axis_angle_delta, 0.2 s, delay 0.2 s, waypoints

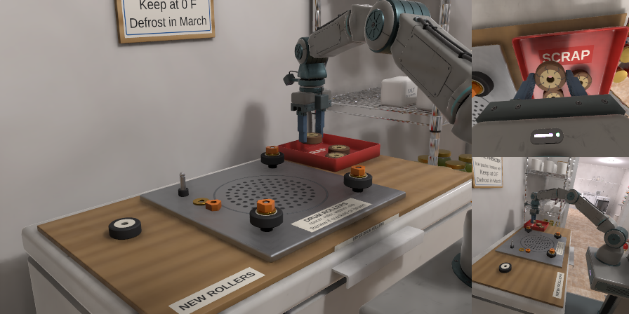R 681 -301 75, 0 0 -100, 0 -100 0, 57. Camera -137 674 381, 73 -63 -27, -66 -75 -4

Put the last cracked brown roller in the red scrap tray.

position: -0.1 0.1 -3.2; rotation: 0.18 0.55 0.81 0.3; gripper: 4.7
